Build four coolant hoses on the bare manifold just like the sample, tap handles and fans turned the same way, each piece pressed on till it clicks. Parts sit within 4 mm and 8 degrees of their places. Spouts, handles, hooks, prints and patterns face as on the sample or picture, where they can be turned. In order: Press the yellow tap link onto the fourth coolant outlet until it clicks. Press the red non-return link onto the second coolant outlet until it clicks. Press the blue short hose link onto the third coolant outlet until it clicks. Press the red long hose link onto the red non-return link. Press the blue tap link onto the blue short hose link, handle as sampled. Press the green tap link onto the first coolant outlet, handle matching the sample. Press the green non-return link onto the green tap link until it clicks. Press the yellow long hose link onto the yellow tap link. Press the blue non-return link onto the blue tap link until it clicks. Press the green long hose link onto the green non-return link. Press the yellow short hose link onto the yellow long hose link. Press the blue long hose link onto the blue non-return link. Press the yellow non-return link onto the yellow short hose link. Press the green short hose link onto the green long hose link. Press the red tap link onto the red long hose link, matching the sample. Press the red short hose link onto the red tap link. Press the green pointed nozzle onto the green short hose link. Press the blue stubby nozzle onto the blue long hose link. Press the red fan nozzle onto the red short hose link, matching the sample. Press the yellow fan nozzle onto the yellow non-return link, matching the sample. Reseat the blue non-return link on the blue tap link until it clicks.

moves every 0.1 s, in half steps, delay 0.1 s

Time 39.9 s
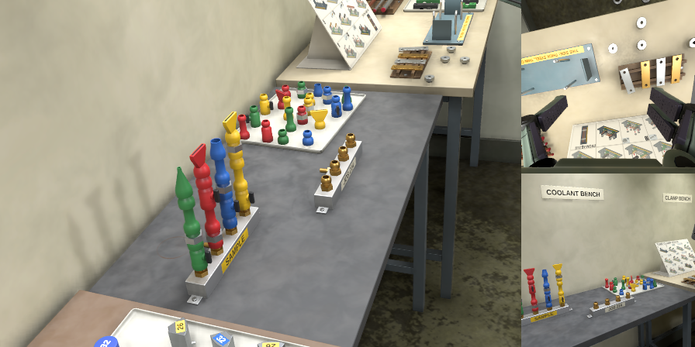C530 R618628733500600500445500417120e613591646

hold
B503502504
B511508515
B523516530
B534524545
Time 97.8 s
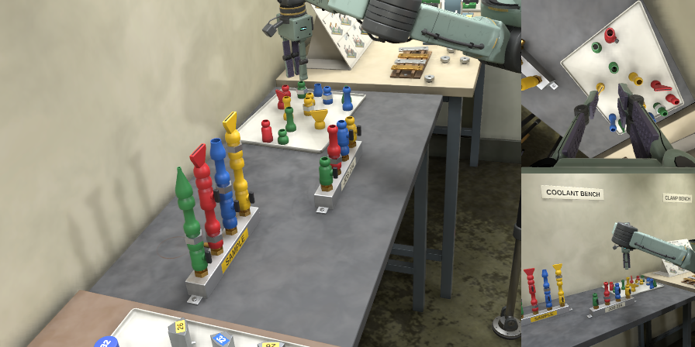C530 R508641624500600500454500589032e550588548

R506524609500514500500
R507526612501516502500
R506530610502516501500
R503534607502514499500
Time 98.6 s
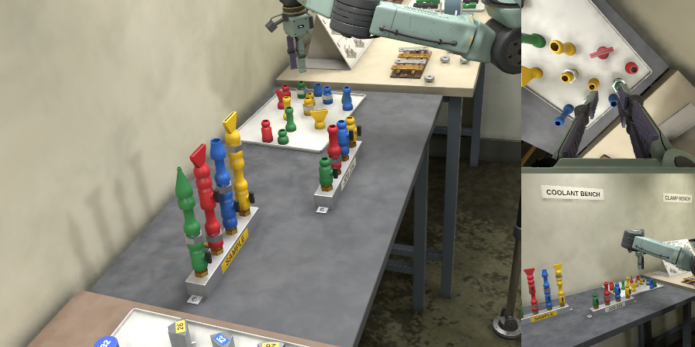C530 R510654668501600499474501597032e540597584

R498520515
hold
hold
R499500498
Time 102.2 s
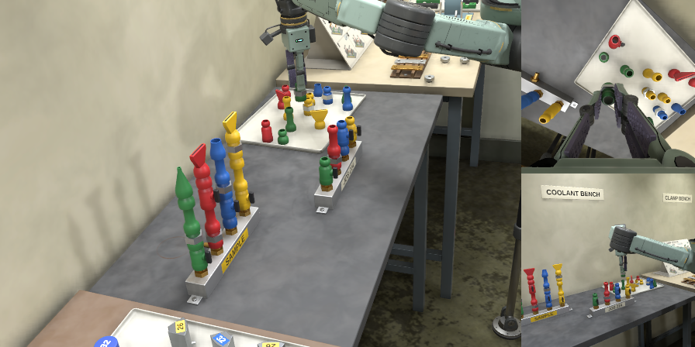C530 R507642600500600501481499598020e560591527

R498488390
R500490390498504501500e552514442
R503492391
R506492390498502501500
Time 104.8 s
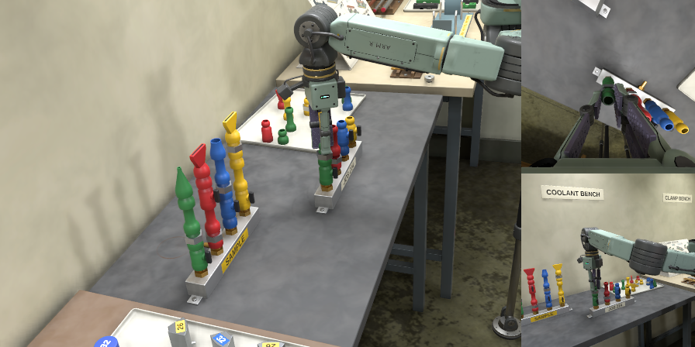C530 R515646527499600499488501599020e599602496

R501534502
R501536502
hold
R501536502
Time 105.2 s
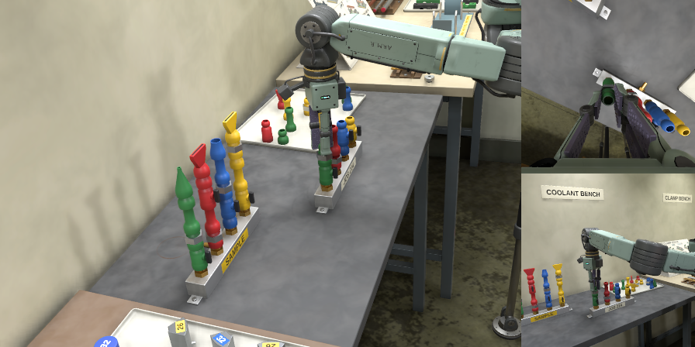C530 R515646527498600499488501599020e599602496

hold
hold
R501520502
R501508502
R501502502
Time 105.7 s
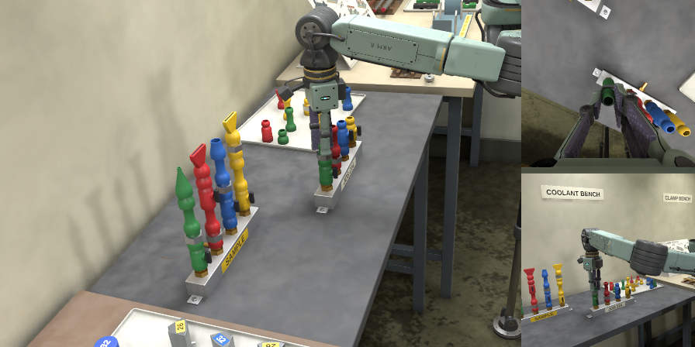C530 R515646527498600499488501599020e599602496

R502498501
R502496501
hold
hold
R501496502501500498512
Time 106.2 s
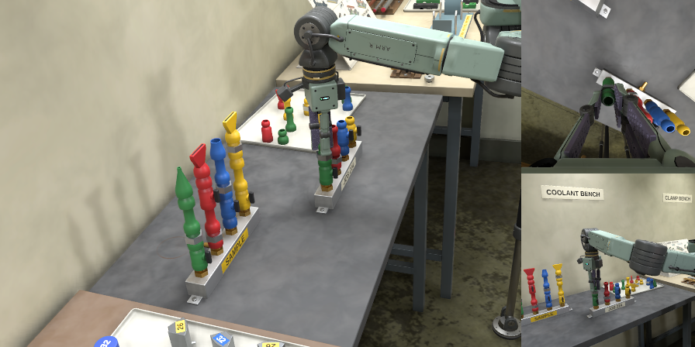C530 R515646527499600499488501599020e599602496

hold
hold
hold
hold
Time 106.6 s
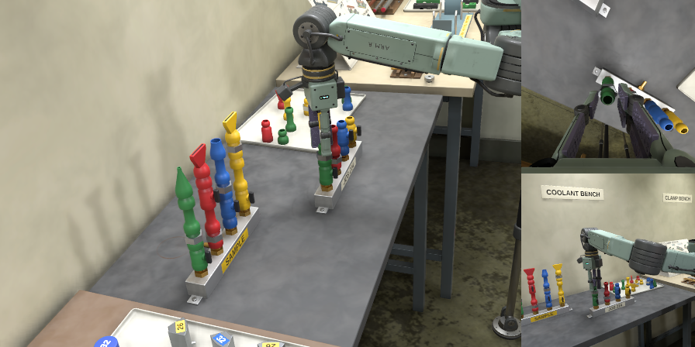C530 R515646527500600500488500599032e599602496

hold
R500490500
R501476502
R501456504
R499444511
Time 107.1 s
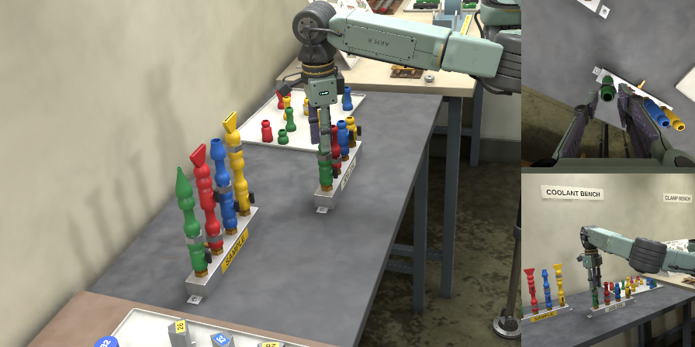C530 R515641528500600500488500599032e598599497

R494452531
R489472557
R488492582
R485502600e448496523
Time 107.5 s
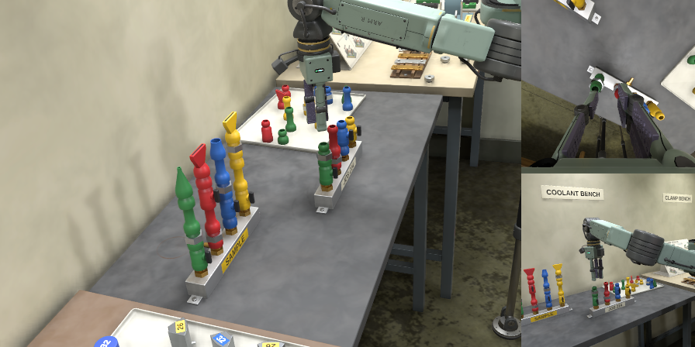C530 R514634539500600500488500599032e593594501

R482510607
R481514609
R482516607
R485516608
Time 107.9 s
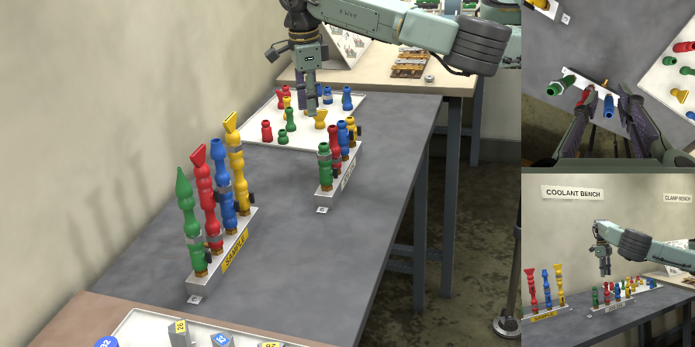C530 R510636561500600499488501599032e580593508

R483518609
R484520604
R482520607
R484522604
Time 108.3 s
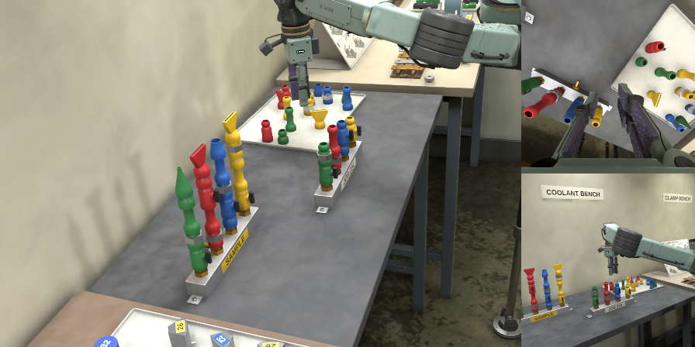C530 R506641586500600499488501599032e568592518

R482522607
R482524607
R482526607
R484528606
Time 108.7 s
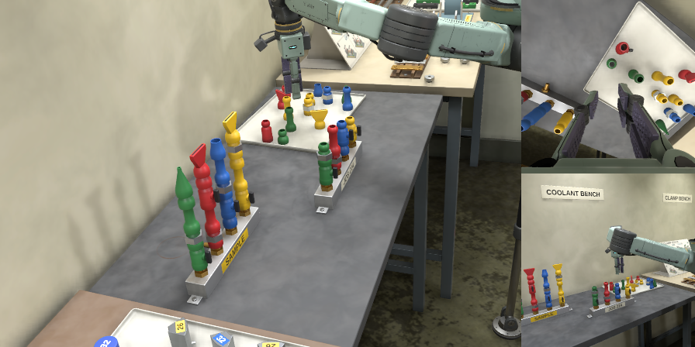C530 R503645605500600499488501599032e555593532

R482530605
R483530600
R485534594
R487538587
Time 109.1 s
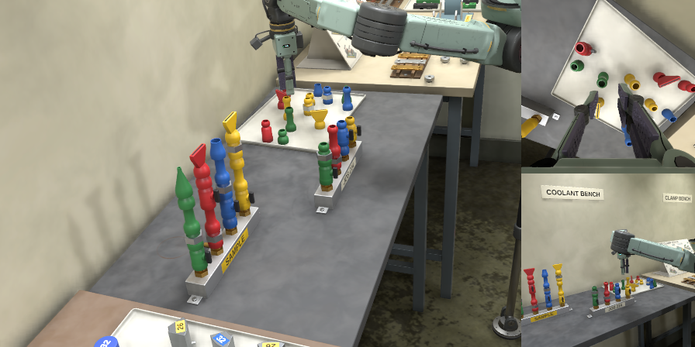C530 R500652627500600499488501599032e546595549

R490536561
R494528537
R496516516
hold
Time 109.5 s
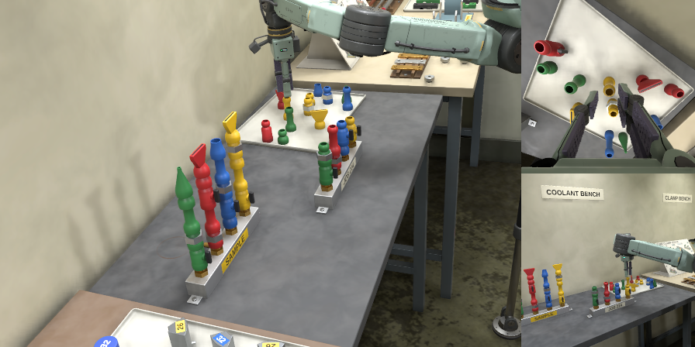C530 R498658636500600500488500599032e542598557

hold
hold
R500518500
R500536500
R499552498e494532493
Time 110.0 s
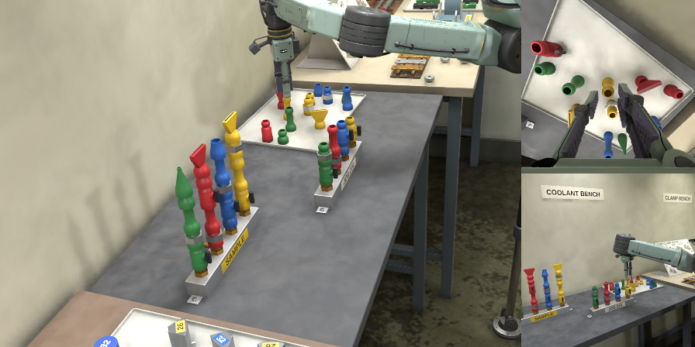C530 R498660636500600500488500599032e542600557

R499556498
R502548499502500499500
R501530502502502499468
R500514500
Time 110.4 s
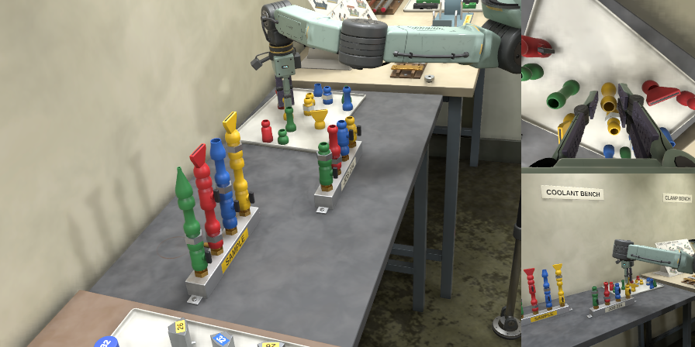C530 R498670636500600501489499599032e541606556

R500506500
hold
R500502500
hold
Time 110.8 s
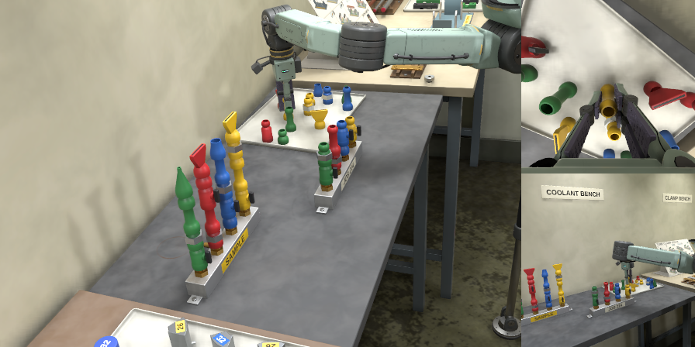C530 R498672636500600501489499599020e541606556

hold
hold
hold
R501490498
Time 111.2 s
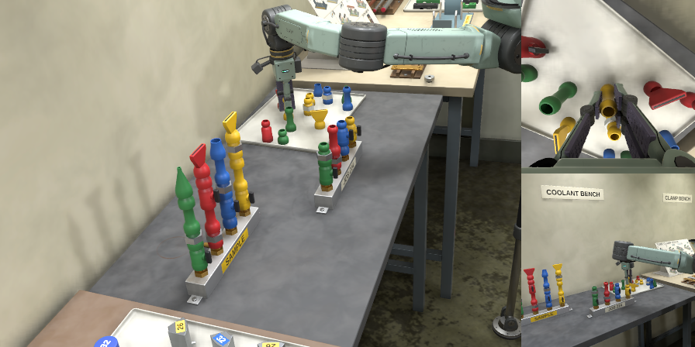C530 R498672636500600501489499599019e541606556

R503474495
R510448483
R518430468
R529422448
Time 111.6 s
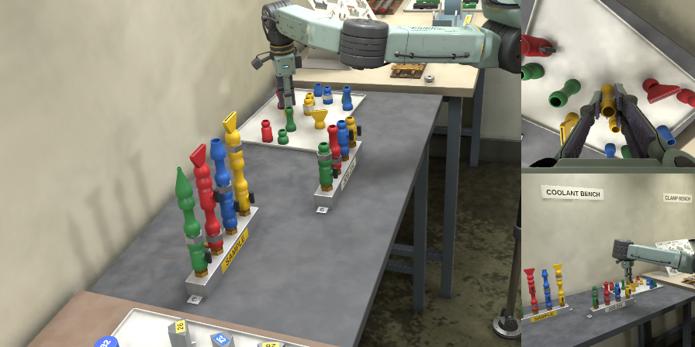C530 R500664633500600501489499599019e543601552

R537430433
R544440421
R549450416
R551458409498498499500
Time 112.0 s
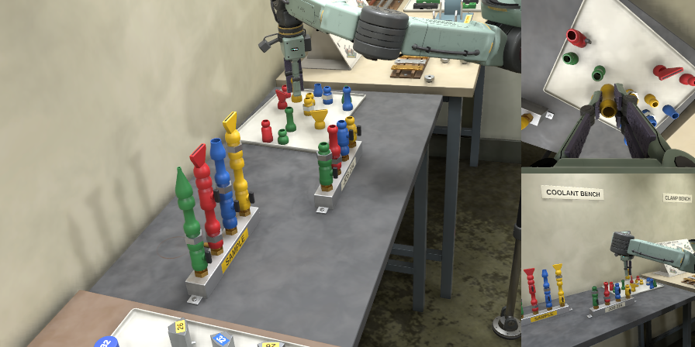C530 R508650619499600501489499599019e552593537

R553466408
R556472403
R554478406
R554484404e576508422
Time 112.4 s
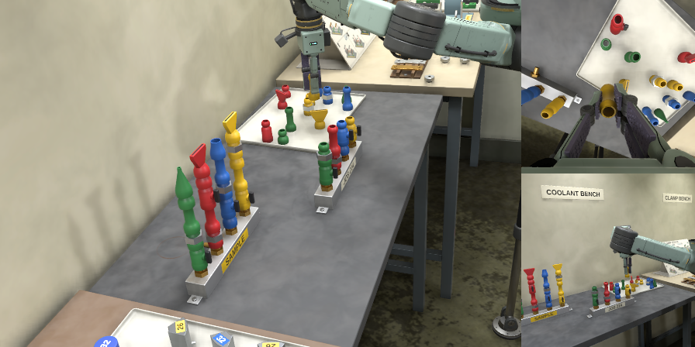C530 R519643600499600500488500599019e567590520

R554488406
R554496406
R549502416
R538508435
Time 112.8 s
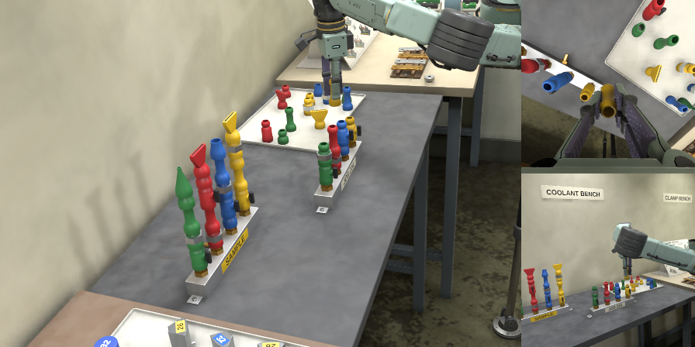C530 R530641580499600500488500599019e584593506

R523512458
R509510481
hold
R500502500
